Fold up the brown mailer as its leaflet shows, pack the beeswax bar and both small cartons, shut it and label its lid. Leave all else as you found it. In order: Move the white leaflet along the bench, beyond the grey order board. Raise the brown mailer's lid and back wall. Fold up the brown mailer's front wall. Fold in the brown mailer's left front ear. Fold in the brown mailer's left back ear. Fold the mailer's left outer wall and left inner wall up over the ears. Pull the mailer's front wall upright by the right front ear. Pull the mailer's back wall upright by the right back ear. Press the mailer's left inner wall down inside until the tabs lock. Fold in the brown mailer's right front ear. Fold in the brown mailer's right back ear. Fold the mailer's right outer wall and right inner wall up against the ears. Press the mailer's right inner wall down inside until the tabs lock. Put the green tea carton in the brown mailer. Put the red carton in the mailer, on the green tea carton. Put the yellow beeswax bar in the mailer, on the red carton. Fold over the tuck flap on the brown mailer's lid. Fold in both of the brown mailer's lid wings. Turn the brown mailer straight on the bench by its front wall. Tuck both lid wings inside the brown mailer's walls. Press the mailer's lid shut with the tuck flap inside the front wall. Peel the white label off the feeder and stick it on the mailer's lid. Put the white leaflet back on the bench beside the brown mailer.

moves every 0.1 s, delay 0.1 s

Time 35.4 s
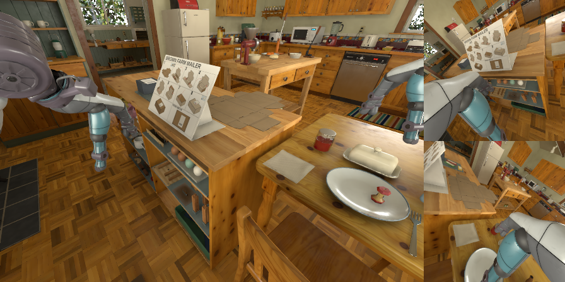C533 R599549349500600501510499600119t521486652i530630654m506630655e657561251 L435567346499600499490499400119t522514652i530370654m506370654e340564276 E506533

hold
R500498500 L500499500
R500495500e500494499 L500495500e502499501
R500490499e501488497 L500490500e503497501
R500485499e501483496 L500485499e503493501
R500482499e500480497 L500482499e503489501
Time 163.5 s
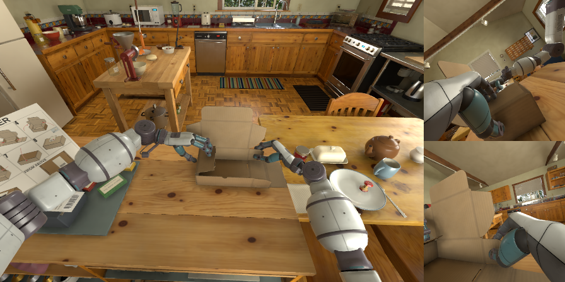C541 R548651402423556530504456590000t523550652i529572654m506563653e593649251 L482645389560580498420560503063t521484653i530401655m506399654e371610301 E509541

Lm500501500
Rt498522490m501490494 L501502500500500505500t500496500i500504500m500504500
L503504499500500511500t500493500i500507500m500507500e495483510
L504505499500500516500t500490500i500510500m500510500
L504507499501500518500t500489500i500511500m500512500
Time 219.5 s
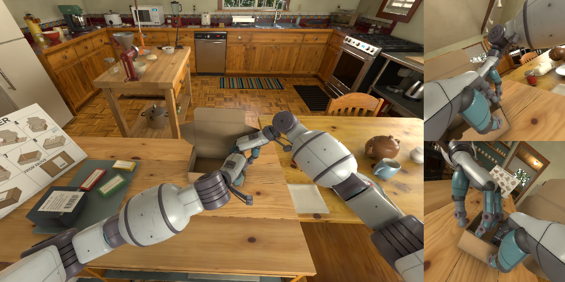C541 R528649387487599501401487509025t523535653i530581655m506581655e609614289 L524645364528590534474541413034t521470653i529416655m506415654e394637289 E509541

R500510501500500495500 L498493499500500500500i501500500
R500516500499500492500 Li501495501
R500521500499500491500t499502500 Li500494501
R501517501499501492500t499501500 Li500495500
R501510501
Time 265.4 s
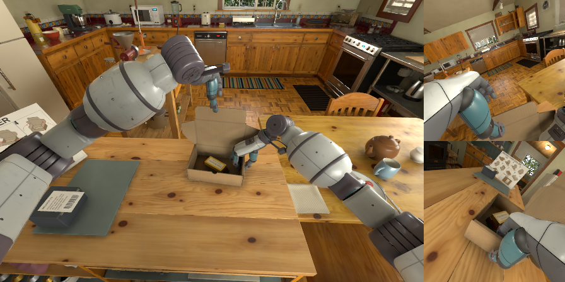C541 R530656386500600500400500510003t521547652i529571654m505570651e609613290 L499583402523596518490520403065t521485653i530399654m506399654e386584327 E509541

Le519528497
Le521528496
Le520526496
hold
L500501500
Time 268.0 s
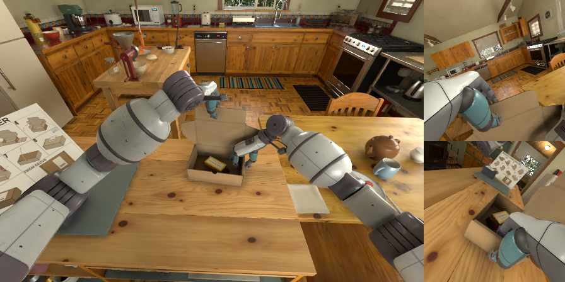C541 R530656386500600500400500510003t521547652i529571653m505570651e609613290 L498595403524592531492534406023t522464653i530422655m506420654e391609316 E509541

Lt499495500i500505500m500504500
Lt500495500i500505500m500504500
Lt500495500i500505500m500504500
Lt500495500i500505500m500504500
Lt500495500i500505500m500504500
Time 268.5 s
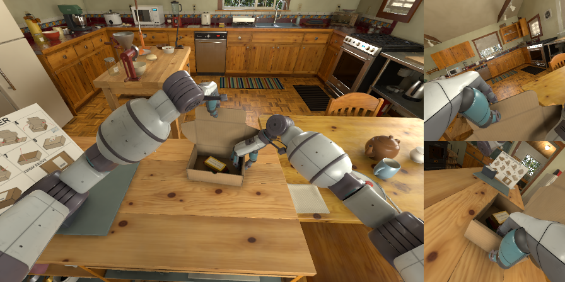C541 R530656386500600500400500510003t521547652i529571653m505570651e609613290 L498595403524592531492534406010t522457654i530429655m506426654e391609316 E509541

L500500501501500500500t500495500i500506500m500504500
L501501504508498499500t500495500i500501500m500504500
L501503506515496497500t500499499m500505500
L501504507518496497500m500502500
L501505508519496497500t501487496i499512496m500503498
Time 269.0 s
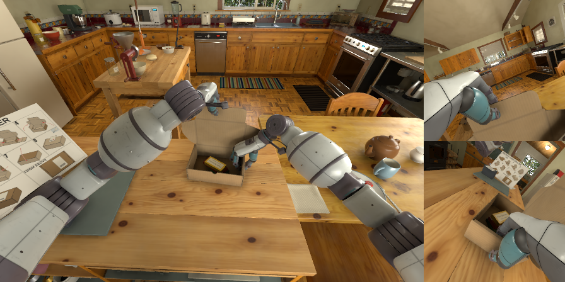C541 R530656386500600500400500510003t521547652i529571653m505570651e609613290 L498596406525586544497546411002t522453654i530431655m506431655e391612314 E509541

L502506509519496497500t502475491i499519493m500506496
L502507507520496497500t503467487i499524490m500509495e503525479
L501509504520495497500e504527476
L499510501520495497500m501510495e506530473
L498512500519496497500e508531471
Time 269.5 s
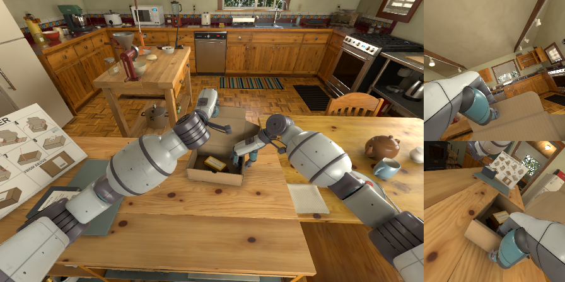C541 R530655386500600500400500510003t521547652i529571653m505570651e609613291 L499597409525566571505572431000t519452653i525433655m505431655e392624304 E509541

L498513497518496497500e509529471
L497514490512497498500
L496516484
L495518481500499500500
L495519482498500500500
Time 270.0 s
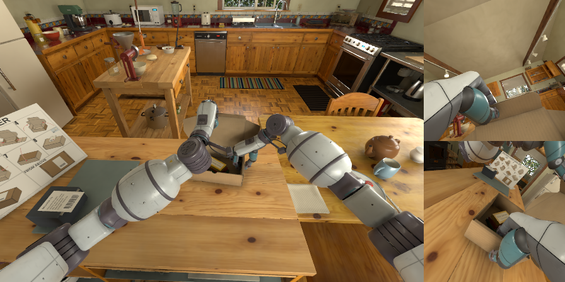C541 R530655386500600500400500510003t521547652i529571653m505570651e608613291 L499601405524550583509584447000t520451653i525434654m506431655e393635291 E509541

L496514490
hold
L499506502498499500500
hold
hold
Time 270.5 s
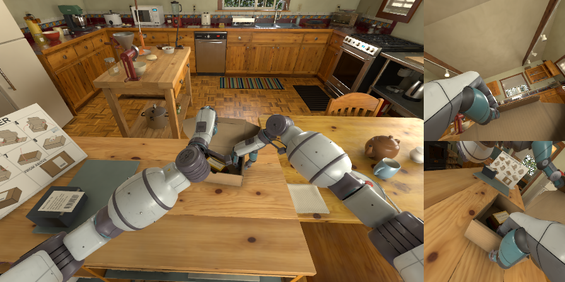C541 R530656386500600500400500510003t521547652i529571654m505570651e609613291 L498605400524550583509584446000t520452654i525436654m507431654e392637286 E509541

L498507499498500500500t503475491i503515494m500508496
L498509496497500501500t501492498i501505499m500503499
L499510495496500501500t500501500i499500500m500500501e495498499
L500510495496500500500i499499500m500500499e496498499
L500510494496500500500t500500499m500501499
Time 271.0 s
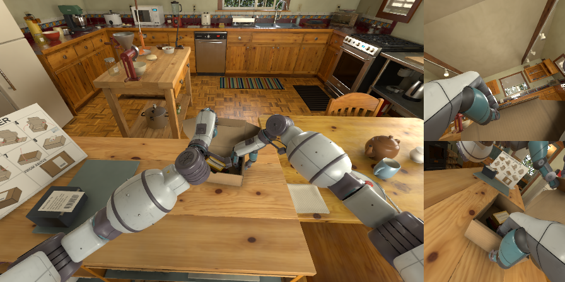C541 R530656386500600500400500510003t521547652i529571653m505570651e609614291 L498606397524552582508583445004t519456654i525434655m507428656e391637286 E509541

L500510494496500500500i500501499m500501499
L501512497t501500499i499499499m500501499
L501517500497501500500t502503499i500494498m500498498
L502523505t502506499i501489499m499495498
L502526508t503508498i504485499m499495497e502504495
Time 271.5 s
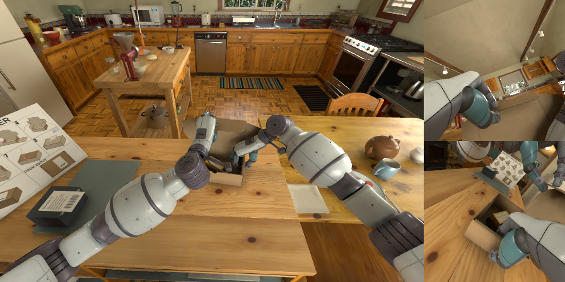C541 R530656386500600500400500510003t521547652i529571653m505570651e609613291 L498611395524555580508581442017t520460654i525429654m507418656e390638284 E509541

L501526509t502507499i503491501m499498498e503504496
L500523507t501503500i503498501m499501498e502504496
L501515504t500499501i502502501m499503499e502503497
hold
Lm500504500
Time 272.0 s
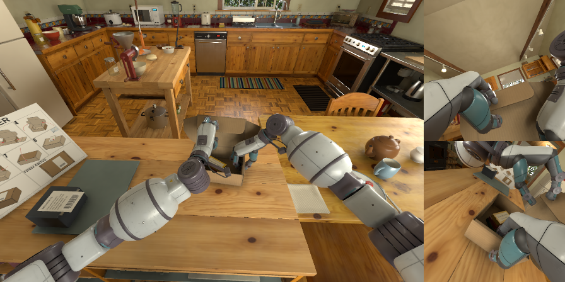C541 R530655386500600499400500510003t521547652i529571653m505570651e609613290 L499620398524555580508581441030t522466653i529419654m505414653e391640281 E509541

Lt499499500m500503501
Lm500503501
Lm501503501
hold
hold
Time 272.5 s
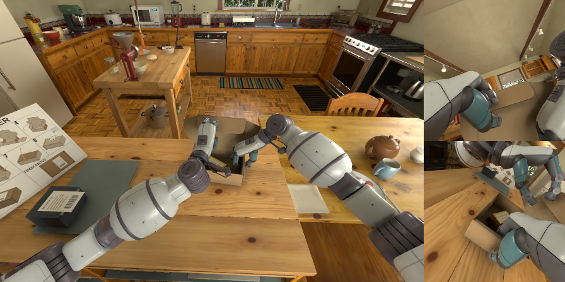C541 R530655386500600499400500510003t521547652i529571653m505570651e609613290 L498620398524556580508581441027t521465653i530419655m506417654e391640281 E509541

hold
R500489500t500511496i500492497m501494497 L497493490498500499500t500504500i500496500m500496500
R500477500t499500500i500499500m500499500 L494484479496501499500i500495500m500494500
R500469501t500499500i500501500m500501500 L493479473496501499500t500504500m500494500e484491497
R500471500 L493479472496501498500m500496500e484491498
R500472500t500500499i500500499m500502500 L492481474496502498500
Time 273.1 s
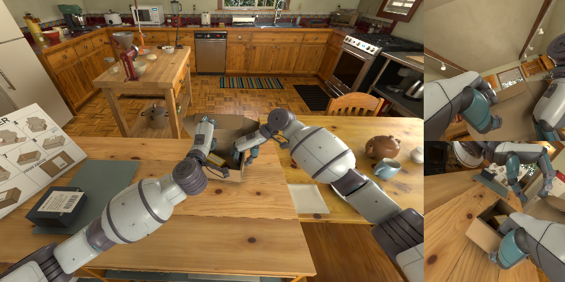C541 R530648386500600500400500510007t521544653i529573654m505570651e610611292 L497615391525558577508578438036t521469653i530415655m506411654e387638280 E509541

R501474500499501501500i500500499m500502500 L491483477495502498500m500501500
R505479500498505503500t500496500i500504500m500505501 L487487485494502498500m500503500
R509484499497510504500t500489500i500510500m500511501 L482494492492503497500m500504500
R514490498495514506500t500487501i500511501m500513502 L477500501491504496500
R516492497495516507500 L474502506490504495500e466474498
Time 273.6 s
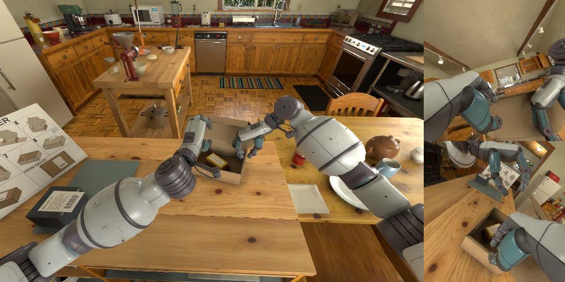C541 R532635386496600498402497517017t521540652i529578654m505576652e613608292 L491608381531564570510571431036t521470653i530414655m506413654e377633278 E509541

R516494497494517508500m501504502 L473504508490504495500e465471498
R517493497494518508500 L473504508490504496500e466470497
R517494497495518508500 L473505508490505496500e468470495
R517494497495517508500 L473504508490505495500e469468495
R516494496495517508500 L474505508490504495500e470467494
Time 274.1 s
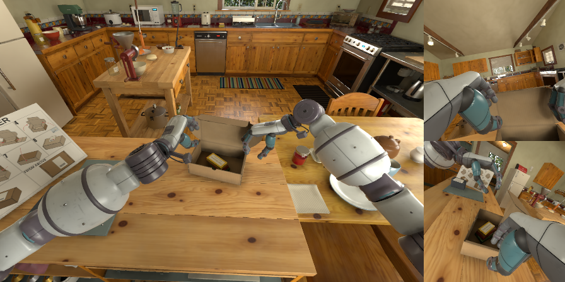C541 R540631384481598491413487547035t521530653i529585654m506586655e621610282 L477610383542572555509557418035t521470653i530414655m506414654e360618276 E509541

R517493496495518508500 L473504509490504495500e472466495
R516493497495518508500 L474504509490504495500e474466495
R515495498494517508500 L476505510490504496500e477467497
R514493501495517508500 L479503512491504496500e482469500
R512493503495517508500 L481503514491504496500
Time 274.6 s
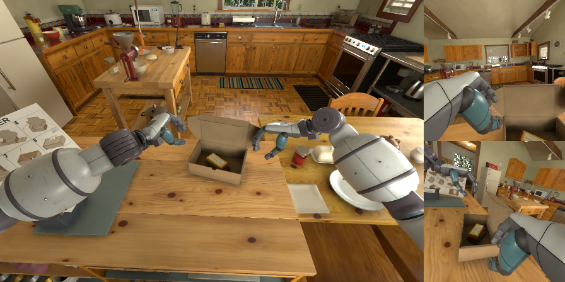C541 R547627383464593490435482574035t521530653i529585654m506586655e628613271 L464613387552577538507541409035t521470653i530414655m506414654e346601274 E509541

R510494505494518507500 L485504515491504496500
R509492507495518507500 L487502517492504496500
R508492508495517508500 L490502519492503496500
R507492509495517508500 L492501520492503496500
R506491511495518508500 L494501521493503496500
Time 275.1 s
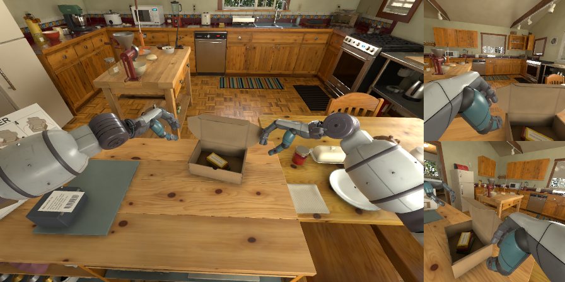C541 R552623385450587495461483590035t521530653i529585654m506585655e631614264 L457615394559577524503527404035t521470653i530414655m506414654e342590277 E509541

R505491512495518507500 L494501522493503496500
R504492511495517507500 L495502522493503496500
R504490511495517508500 L495501522493503496500
R504491511495518508500 L495501521492503497500
R504491512495518507500e497503501 L495501521492503497500
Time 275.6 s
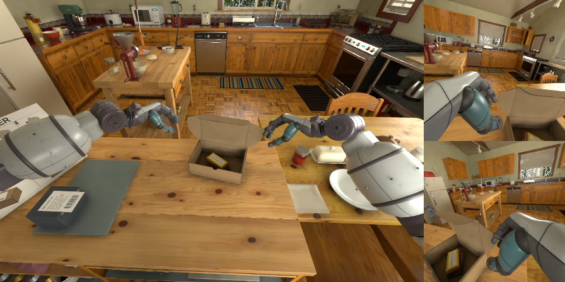C541 R554617392437578505496491599035t521530653i529585654m506585655e631616262 L454616405566574508499512401035t521470653i530414655m506414654e345588285 E509541

R504491512495518507500 L495501522493503497500
R504492511495516507500 L496502520494503497500
R502495506497510504500 L497501513496502498500
R501498502499504501500
hold
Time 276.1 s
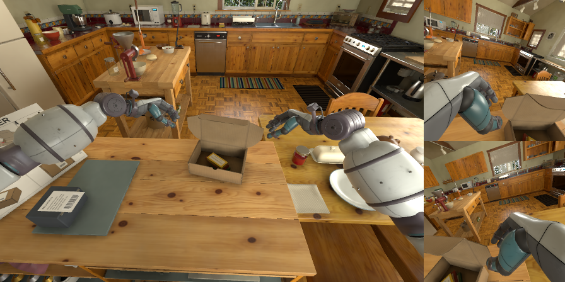C541 R556613398431570517525501597035t521530653i529585654m506585655e628618263 L452616415571571495493500400035t521470653i530414655m506414654e352589293 E509541

hold
hold
hold
R493501503500501500500t500505500i501497500m500496500 L511501504500501500500t500496500i500503500m500503500e505501507
R487501505500503500500t500506500i501496500m500495500 L522501507500502500500t500495500i500505500m500505500e513504514
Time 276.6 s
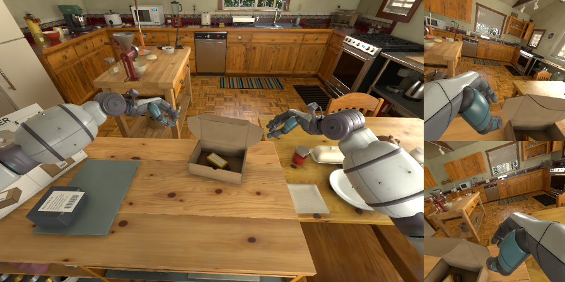C541 R556613398431570518526501597035t521530653i529585654m506585655e628618263 L452616415570571496493500400035t521470653i530414655m506414654e352589294 E509541

R483502507500503500500t500506500i500496500m500495500 L528502509500503500500t500495500e518507518
R484500507500503500500t500505500i500496500m500495500 L527501509500503499500t500495500i500505500m500505500
R483502506500503500500t500504500i500496500m500495500 L527502508500503499500t500496500i500505500m500505500
R485501506500503499500t500504500i500496500m500495500 L525500507500503500500t500496500i500505500m500505500
R491500503500502499500t500504500i500496500m500495500 L516500505t500495500i500505500m500505500
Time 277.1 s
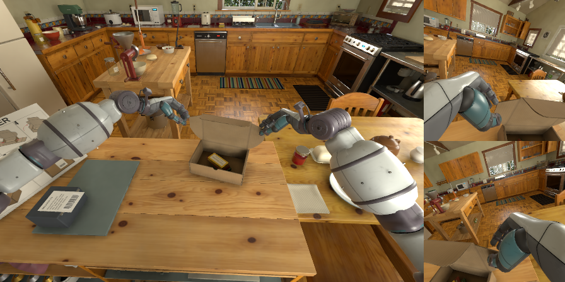C541 R549613401432570521530501595021t521537653i530580654m506579655e622621267 L463617418571570492489500401023t521463653i530420655m506420654e360593302 E509541

R497500501t500505500i500496500m500495500 Lt500495500i500505500m500505500
Rt500499500i500495500m500495500 Lt500495500i500505500m500505500
Ri500495500m500495500 Lt500495500i500505500m500505500
Ri500495500m500495500 Lt500495500i500506500m500505500
Ri500495500m500494500 Lt500495500i500506500m500505500
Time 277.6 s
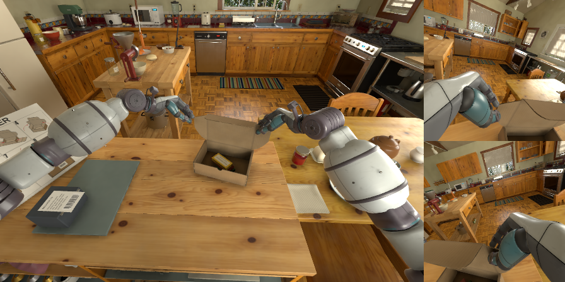C541 R546613402433571522532501595011t521540653i530573655m506570655e621622269 L469617420570570491487500401007t522456653i529428655m506429655e363594305 E509541

Ri500495500 Lt500495500i500506500m500505500
R500500499500501500500i500495500 L500500499500499500500t500498499i500503499m500501499
R498500495501508501500t500505499i500498499m500499499 L500500495500493499500t500493498i500506498m500502499
R495500491502515503500t501511498i500496498m500497499 L500501491500488497500t501487495i500510496m500504498
R493500487502518503500t502516496i499493497m500496498 L499501487500485496500t502483494i500513495m500506498
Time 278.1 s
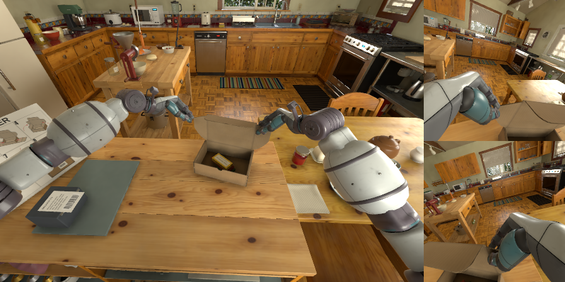C541 R546614401434570525536501593005t521539653i530565655m506564655e620623267 L469617420571570494491500400000t522450653i529434655m506434654e362594303 E509541

R492500487502519503500t502516495i499492497m500494497 L500500487500484496500t501491497i500508497m500503499
R491500489502519503500m500492496 L502500487500483496500t500499500i500503499m500499501
R489502490502519503500m501491496e472524494 L504502486501483496500
R487501490503519503500i500493497e469523496 L507502485501482496500i500503499
R485501490503519503500 L509502484501482496500
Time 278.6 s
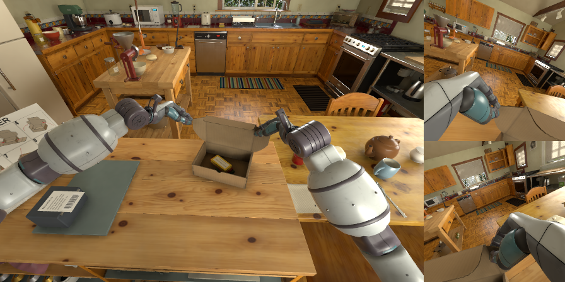C541 R543613396442565549565500576000t520545652i529563653m505565655e609636262 L468617415574565516521500402000t521449653i530434655m506436654e357598294 E509541

R482501490504519503500 L511502483502482495500e513531488
R481502490504519503500 L511503483503483495500e517534487
R479504489506518502500 L512505481504483494500i499505498e522539485
R477505488507518502500 L513507479505483494500
R476510485509517502500t505512497m500490495 L513512476507484494500
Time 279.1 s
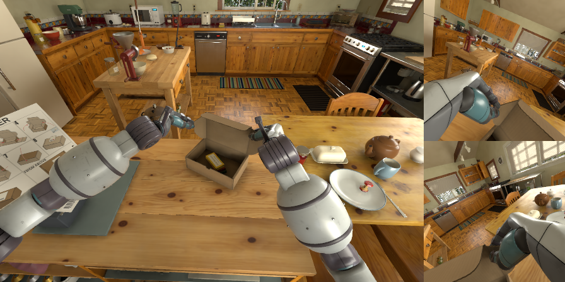C541 R537614392459558570586499551000t519546652i529563653m506565655e590647259 L472617407570557542551501414000t521448653i530433655m506436654e364615287 E509541

R476515482511515501500e462521478 L510515474508485494500
R479522479511510500500e478518470 L505520473510490494500e518537463
R483529479510506499500t502514496m501492496e490515464 L501524475511494496500e508528458
R488534480510503498500e499511460 L497528479511497497500
R491536482510501497500e505509460 L496529482511499497500
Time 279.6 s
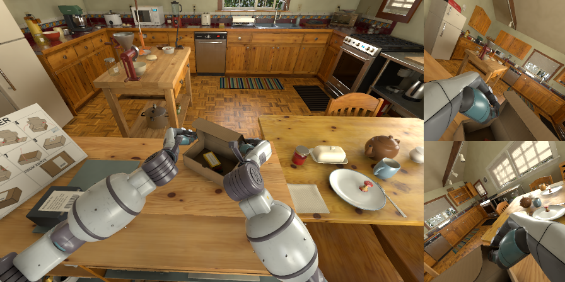C541 R528619382475542587595493531000t524544653i529562653m506566655e576657247 L475624395564542565568508428000t521449653i530434655m506436654e374634270 E509541

R494538484510499497500e508507462 L497532484511500497500i500504499
R495539486509499498500e508505466 L497532487510501497500
R496528491506499499500 L497521493507501498500
L498509498i500503499
hold
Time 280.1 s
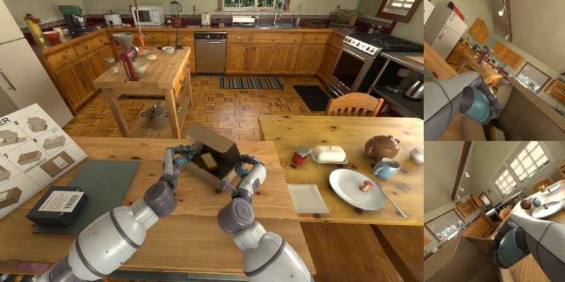C541 R526632375477527594595483528000t524546653i529564653m506568656e579659231 L473637387565528570569517429000t521449653i530434655m506436654e377643251 E509541

hold
hold
hold
hold
L499500502
Lt500498499
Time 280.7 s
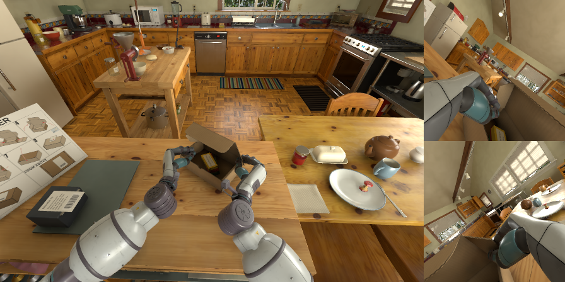C541 R526632375477526594595483528000t524546653i530564654m506568656e579659231 L473638387565527571569517430000t521449653i530434655m506436654e377644250 E509541

hold
L500500501
hold
L499499501501502503500t501500499i500501499m500498500
L497498500502507509500t500506500i500494500m500492500
L495497499503511514500t500513501i500486502m500486501
L494497499503512515500t500514501i500485501m500486501
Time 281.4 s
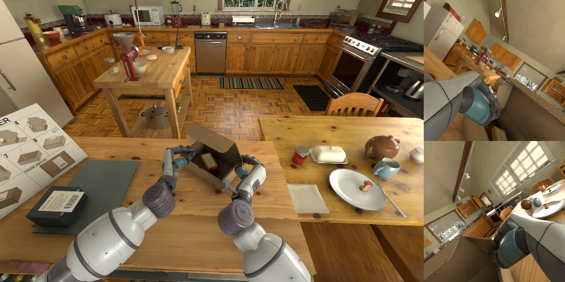C541 R526632375477526594595483528000t524546653i530564654m506568656e579659231 L473637387567530568565522427000t521451652i530434654m506434654e374641251 E509541

L494496499503512515500i500490500e463463517
L495496499503513516500
L495497499503513516500t501501500i500500499
L495497498503513515500
L495496499503512515500
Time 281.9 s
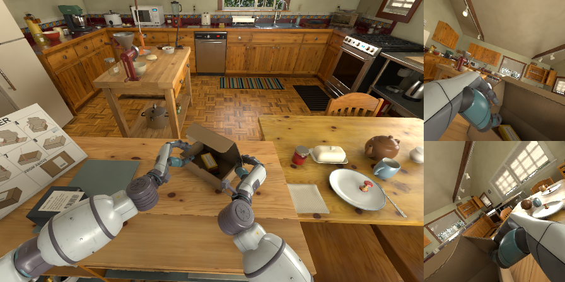C541 R526632375477526594595483528000t524546653i530564654m506568656e579659231 L470636385569546556539542418024t521464653i530419655m506420655e356623259 E509541

L495496499503512516500
L496497499503513516500
L497498499503513515500
L498499499503512515500
L499499499503512515500
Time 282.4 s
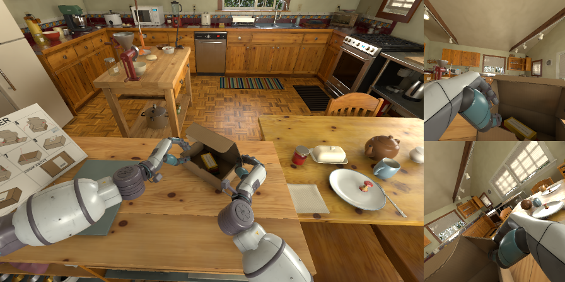C541 R526632375477526594595483528000t524546653i530564654m506568656e579659231 L468635384565562544507553416024t521464653i530420654m506420655e345604268 E509541

L501500500503513516500
L503502501503513516500
L504503502503512515500
L504504501503512515500e499471521
L504505501501511514500e501473522
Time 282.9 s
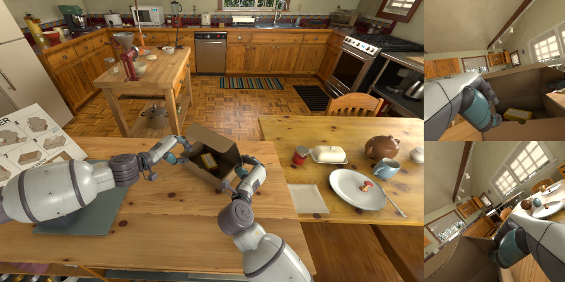C541 R526632375477526594595483528000t524546653i530564654m506568656e579659231 L468637383554576536473556421024t521464653i530420654m506420655e341587278 E509541

L504507502497509512500e503473523
L505510502494507511500e505474525
L506512503491505511500e509474528
L506519503488504511500e512478529
L506520503486504511500e515480530
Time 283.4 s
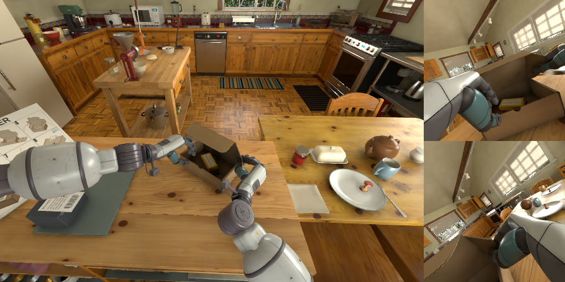C541 R526632375477526594595483528000t524546653i530564654m506568656e579659231 L470642383540589524451543424024t521464653i530420654m506420655e343574290 E509541

L507524501486503511500e517483531
L505518500490502508500
hold
R497508500
hold
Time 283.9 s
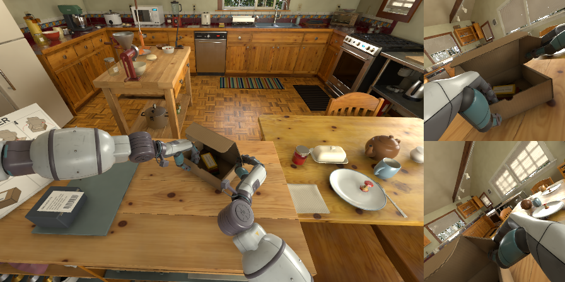C541 R526632374477526594595483528000t524546653i530564654m506568656e579659230 L472650382527596505442521421024t521464653i530420654m506420655e349567301 E509541

hold
hold
hold
L500502501
hold
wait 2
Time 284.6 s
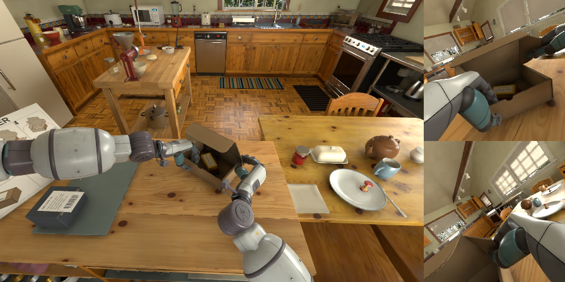C541 R526632374477526594595483528000t524546653i530564654m506568656e579659231 L472650382527596505442521421024t521464653i530420654m506420655e349567302 E509541

Lt500498500i500502500m500503500
Lt500495500i500504500m500506500
Li500504500
Lt500496500i500504500m500506499
Lt500496500i500504500m500506499
Lt500496500i500504500m500505500
Lt500496500i500505500m500504500
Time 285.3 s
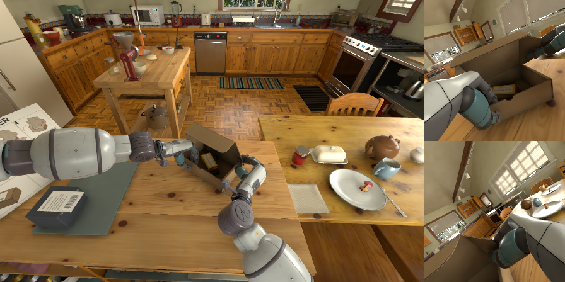C541 R526632374477526594595483528000t524547653i530564654m506568656e579659231 L472650382527596505442521421013t522459653i530425654m506427654e349567302 E509541

Lt500496500i500505500m500504500
Lt499500500i500505500m500505500
Lt500501500i500505500
Lt500497499i500501499m500500499
Lt501484495i499507496m500503497
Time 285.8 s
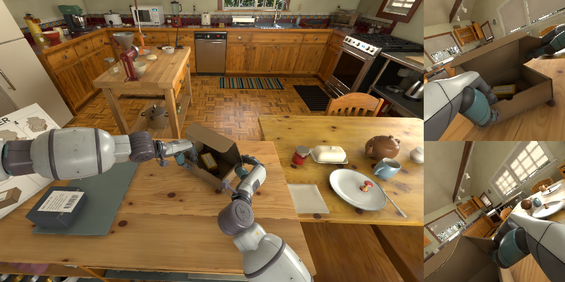C541 R526632374477526594595483528000t524546653i530564654m506568656e579659231 L472650382527596505442521421002t521456653i530433655m506434655e349567302 E509541

Lt503474491i499513494m500506496
Lt503471488i499516493m501509496
Li500516493
Li500517492m501510495
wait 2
R497507500t499508497i500494498m500493497
R498506501t500502499i500499499m500498499
R498505501t500499500i500501500m500501500
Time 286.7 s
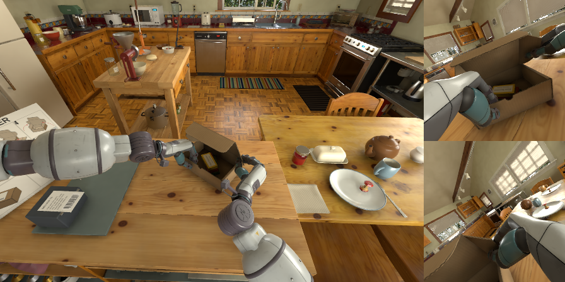C541 R526632374477527594595483528000t524546653i530565654m506568656e579659230 L472651382527596505442521421000t522452653i531435653m506434654e350567302 E509541

R498503500497500500500
R497495499491501501500t500499500
R495487498485501502500t500499500i500500499m500500499e486499517
R494483498481501502500t500496500i500503499m500503499e482498525
R494482498480501502500t499492500i500509499m500510499e479497532
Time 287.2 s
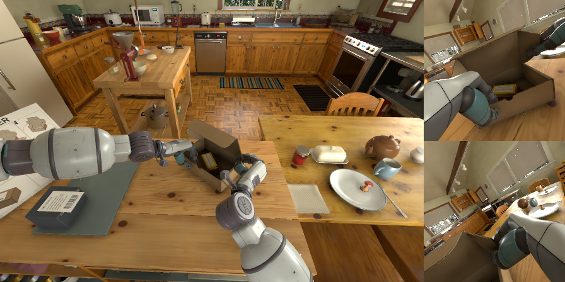C541 R526630373478537590595488528004t524545653i530568654m506571656e576660233 L472650382527596505442521421000t522452653i531435653m506434654e349567301 E509541

R495483498480501502500t498489501i500514500m500512499e485494539
R496482498481501502500t498492500i500513500m500510497e494489545
R500480500486501501500t498497500m500506497e498488539
R505480501492499500500i500500501m499502498e499491528 L501501499500499500500
R509485505496496500500i500497501m499499500e507494515 L503501495500495500500
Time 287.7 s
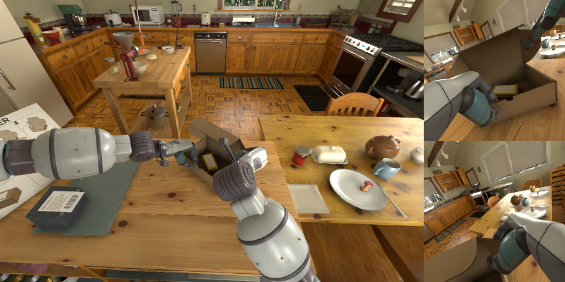C541 R524621372478562575596500528030t522534653i530584654m506586653e571656252 L472651382527596505442521421000t522452653i531435653m506433654e350567302 E509541

R512491509498492500500m500496501e515495506 L505501491500492500500
R513495512499489500500m500496501e515497497 L508501489500489500500
R513499514500487500500m500497501e518497493 L509501489500487500500
R512501514500487500500e524495495 L510501488500486500500
R512501514501487500500e529492497 L510501489500486500500
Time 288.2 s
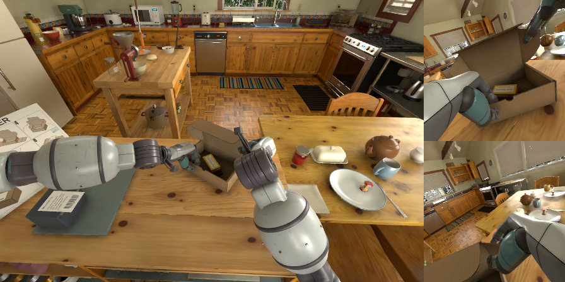C541 R529617377468565569591500542026t522535653i530581655m506582654e577654255 L475651379526596509454520413000t522452652i531435653m506433654e350574300 E509541

R511500515501486501500m500499500 L511501489500487500500
R510500516500486501500 L512501489500487500500
R509501516500487501500 L512501489500487500500
R508501515501487501500 L513502489500487500500
R508501515501486501500 L513502490500486500500
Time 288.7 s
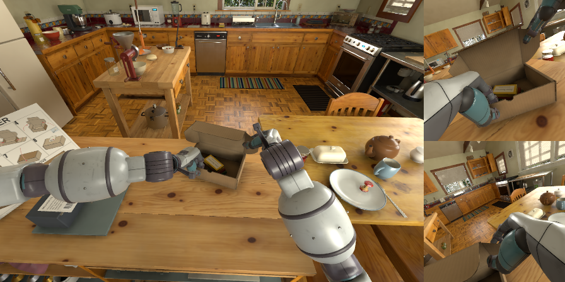C541 R534617385451565558577501564026t521535653i530581655m506581654e590649255 L481651373523596515479520404000t522452652i531435653m506433654e354583300 E509541

R507501514500487500500 L512501491500487500500
R505501510500492500500 L508501494500492500500
hold
Lt504473489i498516493
hold
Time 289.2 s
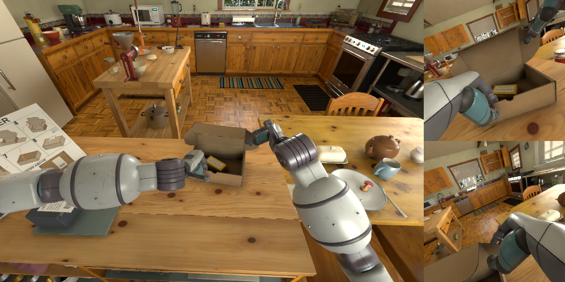C541 R536617390443565550566501575026t521535653i530581655m506581654e599644257 L485651370521596519493520402000t522452652i531435653m506433654e360590303 E509541

R499500498500501500500
R497502490501507501500e490508493
R493504482501514501500e477516488
R487505480502518501500e465521487
R484504484503518502500e458521490
